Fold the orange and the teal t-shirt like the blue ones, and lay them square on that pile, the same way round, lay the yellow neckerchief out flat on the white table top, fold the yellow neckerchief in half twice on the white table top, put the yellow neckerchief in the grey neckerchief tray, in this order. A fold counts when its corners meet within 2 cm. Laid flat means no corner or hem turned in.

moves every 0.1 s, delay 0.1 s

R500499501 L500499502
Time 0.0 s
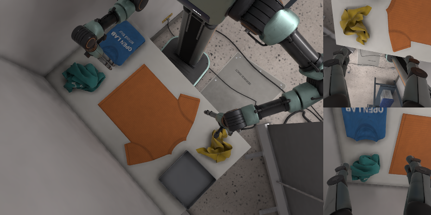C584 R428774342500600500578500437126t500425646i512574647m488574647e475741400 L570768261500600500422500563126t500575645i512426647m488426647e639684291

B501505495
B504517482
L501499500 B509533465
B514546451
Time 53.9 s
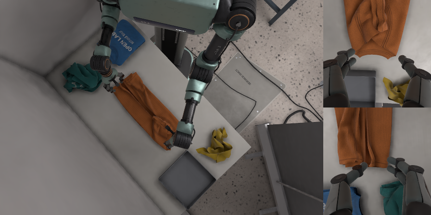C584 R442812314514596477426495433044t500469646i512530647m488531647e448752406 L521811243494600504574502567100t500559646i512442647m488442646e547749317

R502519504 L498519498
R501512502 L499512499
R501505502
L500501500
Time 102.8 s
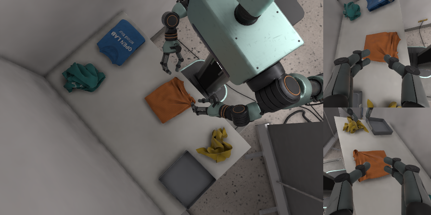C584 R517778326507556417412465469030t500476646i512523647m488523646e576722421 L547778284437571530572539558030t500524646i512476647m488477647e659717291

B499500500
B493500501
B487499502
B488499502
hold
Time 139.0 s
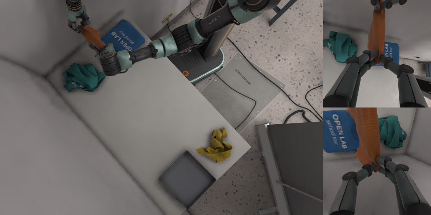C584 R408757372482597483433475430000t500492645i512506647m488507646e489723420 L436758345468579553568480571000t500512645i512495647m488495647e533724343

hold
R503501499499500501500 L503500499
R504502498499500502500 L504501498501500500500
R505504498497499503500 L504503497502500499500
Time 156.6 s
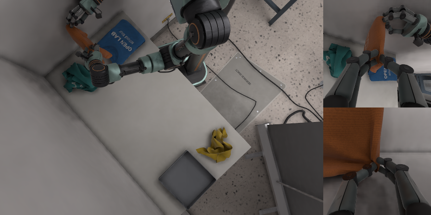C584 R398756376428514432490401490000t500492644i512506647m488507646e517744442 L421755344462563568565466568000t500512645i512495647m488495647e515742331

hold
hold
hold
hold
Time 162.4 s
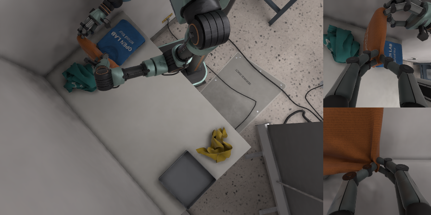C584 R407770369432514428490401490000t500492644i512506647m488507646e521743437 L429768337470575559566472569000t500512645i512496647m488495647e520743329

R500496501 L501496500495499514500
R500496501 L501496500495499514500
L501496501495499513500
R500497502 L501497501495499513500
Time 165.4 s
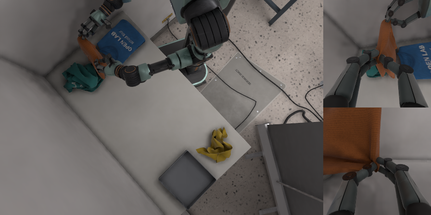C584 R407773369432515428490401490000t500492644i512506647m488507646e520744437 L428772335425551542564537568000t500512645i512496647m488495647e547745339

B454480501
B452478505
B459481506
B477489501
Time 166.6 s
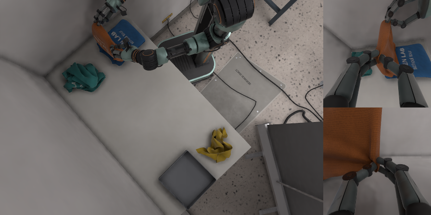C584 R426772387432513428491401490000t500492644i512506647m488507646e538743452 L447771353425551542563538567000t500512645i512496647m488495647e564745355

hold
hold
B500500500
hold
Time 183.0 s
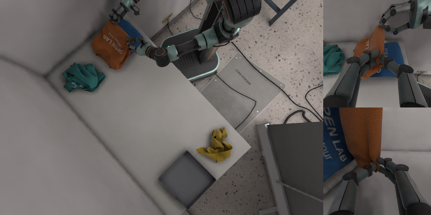C584 R439794400428522434485402484000t500492644i512506647m488507646e550750463 L463793370431548554568518572000t500512645i512497647m488495647e577751364

R505508506503501497500 L507508508506500494500
R505508506504500497500 L508509508507500493500
R505508507504500497500 L508510508507500493500
R505509507504501496500 L507510508507500492500
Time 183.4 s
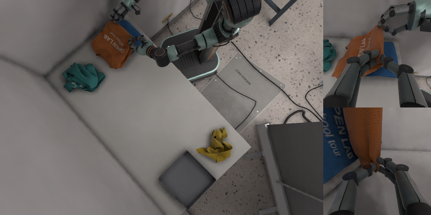C584 R440797402429528436481404480000t500492644i512506647m488507646e551750464 L465797373434549558568506573000t500512645i512497647m488495647e577751365

R505509507504501496500 L507510508507500492500
R505509506504501497500 L507509507508500493500
R505509506504500497500 L507509506508500493500
R505509505504500496500 L507509506507500492500
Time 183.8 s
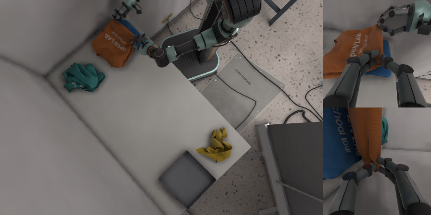C584 R442801405430535438476406475000t500492644i512506647m488507646e552750465 L468801376439549562568491573000t500512645i512497647m488496647e576752364

R504509505504501496500 L506510506506500492500
R505510505504501496500 L506511506505501494500
R506511506505501496500 L507511506504501495500
R506511506505500496500 L507511505503501495500
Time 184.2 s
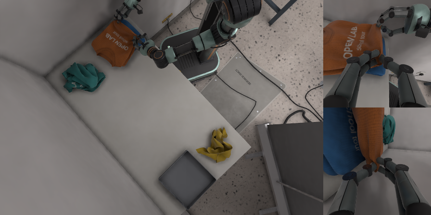C584 R444806407431542440471409470000t500492644i512506647m488507646e553749465 L470806379445549567567478571000t500511645i512497647m488496647e574752363

R506511506505500496500 L507511506503501495500
R506512506505501496500 L506511505503500494500
R506511505505501496500 L506511505504500494500
R505510504505501496500 L505510504503501495500
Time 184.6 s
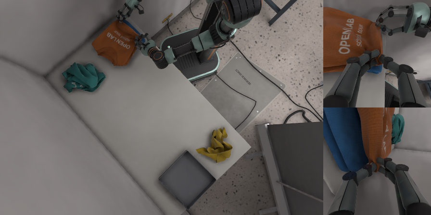C584 R446811409434550444466413463000t500492644i512506647m488507646e553749466 L472811381449550570565470569000t500511645i512497646m488496647e573752363

R504507504504501497500 L504507502502501497500
R503505503503500498500 L503505501501500498500
R502503502502500498500 L503503501501500498500
R501501501 L502501501
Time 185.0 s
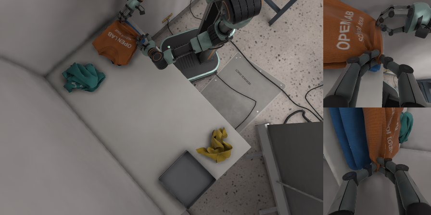C584 R448814411436556447462417459000t500492644i512506647m488507646e554749465 L474814382452550572564464568000t500511645i512497646m488496647e571752362

hold
hold
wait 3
R502500501
R503500502501500499500
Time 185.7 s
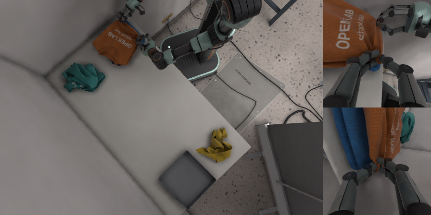C584 R448815411436557448461418458000t500493644i512506647m488507646e554749465 L474815383453551572564463568000t500511645i512497646m488496647e571752362

R503500504
R504499505502500498500
R505499505503500498500
R505499505503501498500
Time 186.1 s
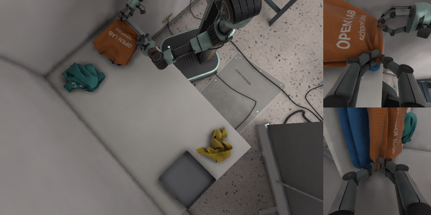C584 R449815412438560449459420456000t500493644i512506647m488507646e554749466 L474815383453551572564463568000t500511645i512497646m488496647e571752362

R505500505502501498500
R505500505502500498500
R504499504
R503499503501500499500
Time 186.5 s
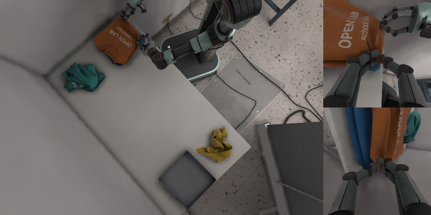C584 R451815414439563451457422454000t500493644i512506647m488507646e556748466 L474815383453551572564463568000t500512645i512497646m488496647e571752362

R502500502501500499500
hold
hold
R499497500499500501500 L500497499
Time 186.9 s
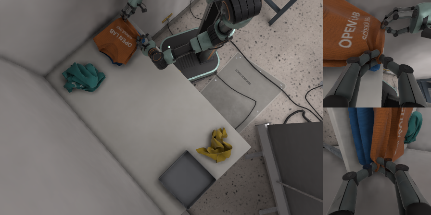C584 R452815414440564452456423453000t500493644i512506647m488507646e556748466 L474815383453551572564463568000t500512645i512497646m488496647e571752362

R498495498 L500495498499500501500
R496491495497499502500 L499491496497500502500
R494486492495499504500 L498487495496500503500
R492481490493498505500 L496480492495500505500
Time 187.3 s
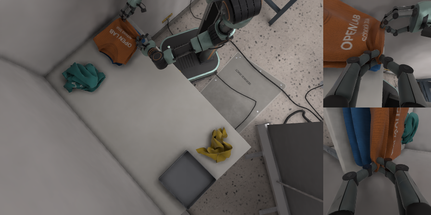C584 R450813413439561449458421455000t500493644i512506647m488507646e556748466 L473812381452552571564466569000t500511645i512497646m488496647e571752362

R491477487492498506500 L495476491494500506500
R491473487491497507500 L496473491493500506500
R492472488491497507500 L497472492493500506500
R494472490491497507500 L498470492493500506500
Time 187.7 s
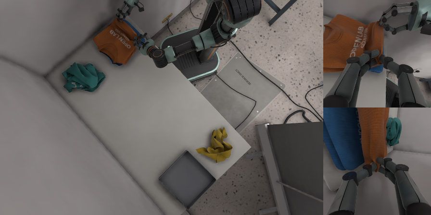C584 R447803408436549441466413464000t500493644i512506647m488507646e555749466 L471803378448554566566477571000t500511645i512497646m488496647e574752364

R496470491490498507500 L498469493493501507500
R499470493491498507500 L500469494494501507500
R501469495492498506500 L502469495496500507500
R502469496493499506500 L502468495498500507500
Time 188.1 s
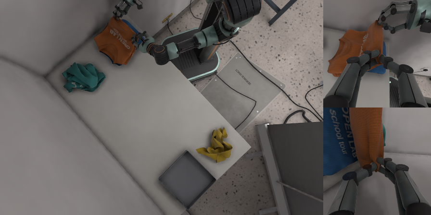C584 R445791404434535433476406474000t500493644i512506647m488507646e556748467 L470791375443555561568490572000t500511645i512497646m488496647e577751366

R502468496494500506500 L502468495499500507500
R502468496494500506500 L503468495499500507500
R502469496495499505500 L503469496499500507500
R503469497495499505500 L503468496499500507500
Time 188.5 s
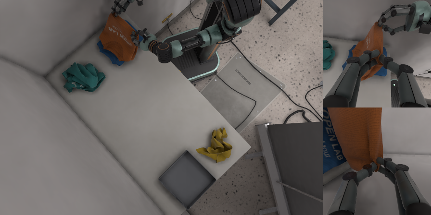C584 R446778402433524430483403482000t500493644i512506647m488507646e559747467 L471778373438551560569499573000t500511645i512497646m488496647e580750367

R502470498495499504500 L503470497499500506500
R502474498495500504500 L503473498499500505500
R502479498496500503500 L502478498499500504500
R502486499498500502500 L502485499500500503500
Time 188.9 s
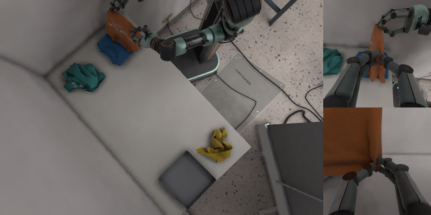C584 R446767401432516429489401488000t500493644i512506647m488507646e561746466 L471766372434547559568505573000t500511645i512497646m488496647e582750368

R501491500499500502500 L502491499500500502500
R500495500499500501500
R500498500 L501498500
hold
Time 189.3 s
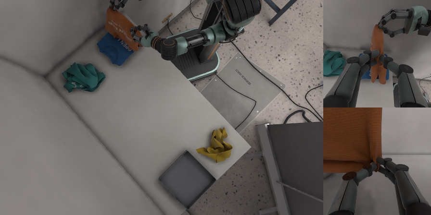C584 R446763401432514428490401490000t500493644i512506647m488507646e562746465 L472763371433546558568507573000t500511645i512497646m488496647e583750367

hold
hold
hold
hold
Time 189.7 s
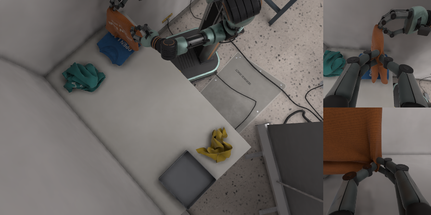C584 R446764401432514428490401490000t500493644i512506647m488507646e562746465 L472763371433546558568507573000t500511645i512497646m488496647e583750367

hold
hold
hold
hold
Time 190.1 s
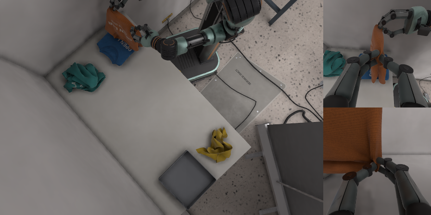C584 R446764401432514428490401490000t500493644i512506647m488507646e562746465 L472763371433546558568507573000t500511645i512497646m488496647e583750368

hold
hold
hold
hold
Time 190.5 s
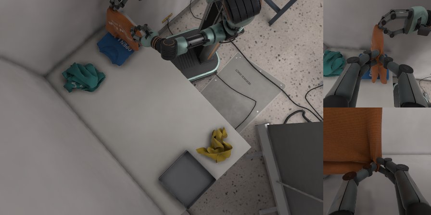C584 R446764401432514428490401490000t500493644i512506647m488507646e562746465 L472763371433546558568507573000t500511645i512497646m488496647e583750367

hold
hold
hold
hold
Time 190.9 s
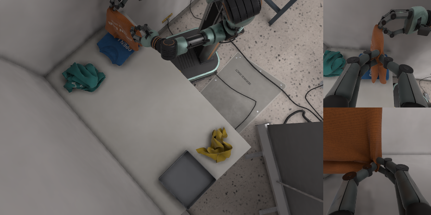C584 R446764401432514428490401490000t500493644i512506647m488507646e562746465 L472763371433546558568507573000t500511645i512497646m488496647e583750367

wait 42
B500500501
B500500505
B500500508
B500500508
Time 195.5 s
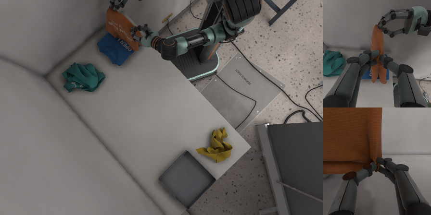C584 R446764400432514428490401490000t500493644i512506647m488507646e562746465 L472763371433546558568507573000t500511645i512497646m488496647e583750368

hold
hold
hold
hold
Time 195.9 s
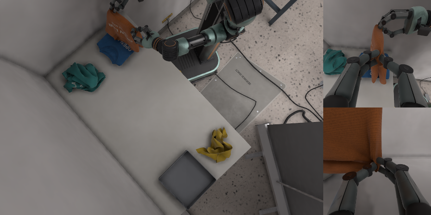C584 R447764398433514427490401490000t500493644i512506647m488507646e561746465 L472763369432546557567507574000t500511645i512497646m488496647e584750368

hold
L501499500
hold
hold
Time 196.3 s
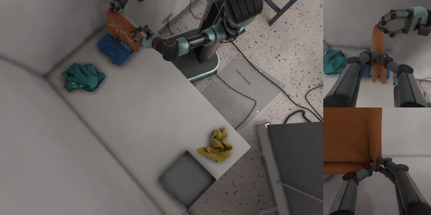C584 R447764399433514427490401490000t500493644i512506647m488507646e561746465 L472763370432546557567507574000t500511645i512497646m488496647e584750368

hold
hold
hold
hold
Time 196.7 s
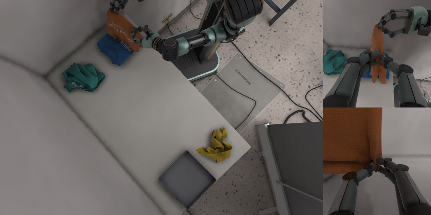C584 R447764399433514427490401490000t500493644i512506647m488507646e561746465 L472763370432546557567507574000t500511645i512497646m488496647e584750368

hold
hold
hold
hold
hold
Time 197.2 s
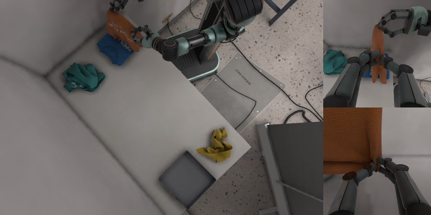C584 R447764399433514427490401490000t500493644i512506647m488507646e561746465 L472763370432546557567507574000t500511645i512497646m488496647e584750368

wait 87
B501500502
B504502511
B510504526
B517506542
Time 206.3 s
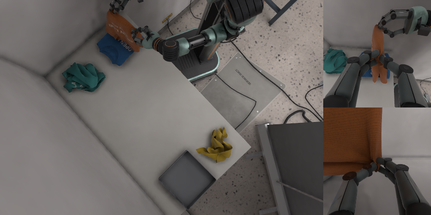C584 R446763396435514425491401490000t500493644i512506647m488507646e560746465 L473763368431546556565507576000t500511645i512497646m488496647e584750368

B522508554
B525511565
B528512572
B529512575
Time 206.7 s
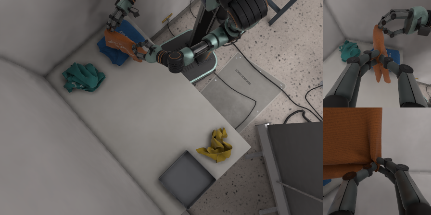C584 R443764370448514416492401488000t500493644i512506647m488507646e546746458 L474763346422546544552507585000t500511645i512497646m488496647e584750365

B529512575
B532514575
B531513567
B521509553
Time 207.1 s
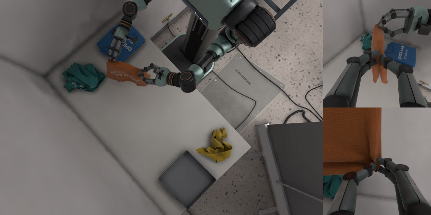C584 R446764333467515407495401486000t500493644i512506647m488507646e527745446 L482763316415545527533506594000t500511645i512497646m488496647e583749365

Lt500473484 B513505540
B507503526
B502502511
hold
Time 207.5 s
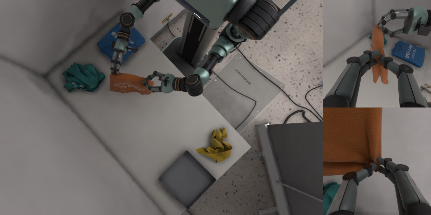C584 R450764320476514404496401487000t500493644i512506647m488507646e519746434 L486763307413546517523507597000t500511645i512497646m488496647e585750359

hold
hold
hold
hold
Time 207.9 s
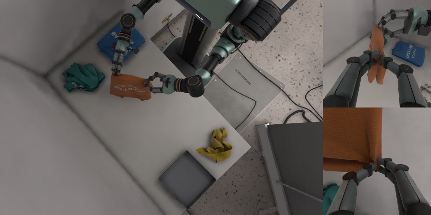C584 R450763320477514404497401487000t500493644i512506647m488507646e519746433 L487763308413546517523507597000t500511645i512497646m488496647e586750359

hold
hold
hold
hold
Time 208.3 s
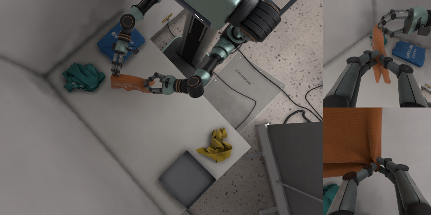C584 R450764319477514404497401486000t500493644i512506647m488507646e518746433 L487763306413546517523507597000t500511645i512497646m488496647e585750359

hold
hold
hold
hold
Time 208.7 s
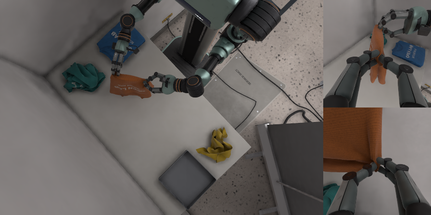C584 R450764320477514404497401487000t500493644i512506647m488507646e518746433 L487763307413546517523507597000t500511645i512497646m488496647e585750359

hold
hold
hold
hold
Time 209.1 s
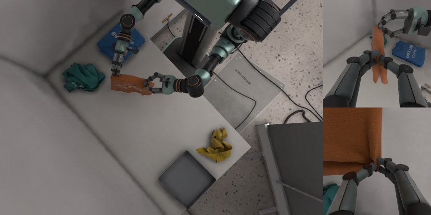C584 R450764320477514404497401487000t500493644i512506647m488507646e518746433 L487763307413546517523507597000t500511645i512497646m488496647e585750359

hold
hold
hold
hold
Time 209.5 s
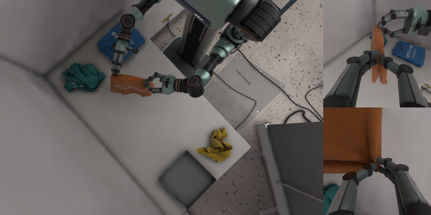C584 R450764320477514404496401487000t500493644i512506647m488507646e518746433 L487763307413546517523507597000t500511645i512497646m488496647e585750359

hold
hold
hold
hold
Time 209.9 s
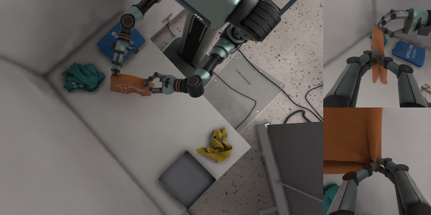C584 R450764320477514404496401487000t500493644i512506647m488507646e518746433 L487763307413546517523507597000t500511645i512497646m488496647e585750359

hold
hold
hold
hold
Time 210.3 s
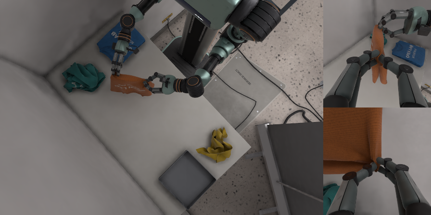C584 R450764320477514404497401487000t500493644i512506647m488507646e518746433 L487763307413546517523507597000t500511645i512497646m488496647e585750359

hold
hold
hold
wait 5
R502499502501500499500
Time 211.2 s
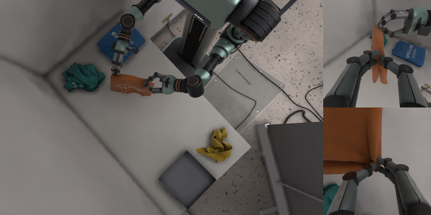C584 R450764320477514404497401487000t500493644i512506647m488507646e518746433 L487763307413546517523507597000t500511645i512497646m488496647e585750359

R503499503502499498500 L503499502500501500500
R505499505503497497500 L505499503500502499500
R507498507504496495500 L507499504500503498500
R510498510507496492500 L509499504500505498500
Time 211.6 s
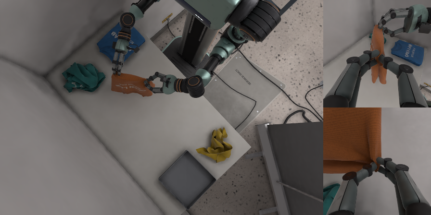C584 R452764321480518404494402483000t500493644i512506647m488507646e518746434 L488763307414547519525507597000t500511645i512497646m488496647e586750358

R512499512509495491500 L511500505499506498500
R513499512510494490500 L512500505499506497500
R512499512509493490500 L512500506500506497500
R511499512509493489500 L511500505500506497500
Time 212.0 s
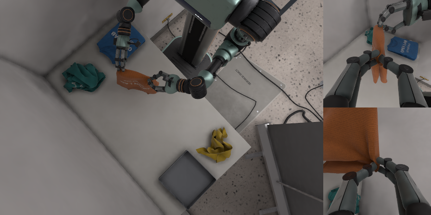C584 R457764326490532406483406470000t500493644i512506647m488507646e517745439 L492763310417550525532506594000t500511645i512497646m488496647e590750355

R511500512510494489500 L510501505499506497500
R511499511510494490500 L510501505499506497500
R511500510510494490500 L510501505500506498500
R511500510510493490500 L511501504500506498500
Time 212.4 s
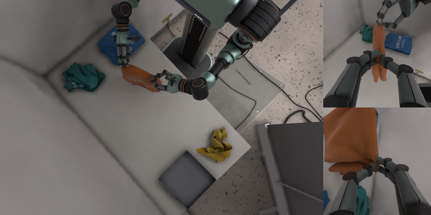C584 R461764330504545411473415456000t500493644i512506647m488507646e510745444 L496764312422554532540505591000t500511645i512497646m488496647e593751352

R510500510509493490500 L510501504500506497500
R509500509509493490500 L509501504500506497500
R509501509509494489500 L508501504499506497500
R510501509509497489500 L509501504499505497500
